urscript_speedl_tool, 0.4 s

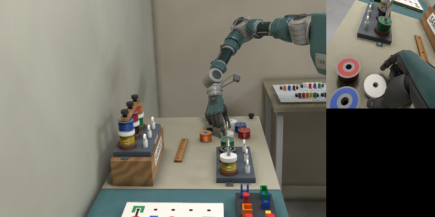R 218 590 1577, 31 94 -13, -37 -1 -93, 45, tips 15 6 124, 15 87 126, 6 43 74, -10 41 66, -21 39 59. Base. Camera 620, -2 30 95, 100 6 0

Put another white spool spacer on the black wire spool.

speedl(in_tool([-0.011, -0.001, 0.030, 0.00, 0.00, 0.00]), a=5)
rq_move(156)
set_thumb([0.000, 0.014, 0.000])
set_index([0.000, -0.015, 0.000])
set_middle([0.000, 0.000, 0.000])
set_ring([0.000, 0.000, 0.000])
set_little([0.000, 0.000, 0.000])
set_base([0.000, 0.000, 0.000])
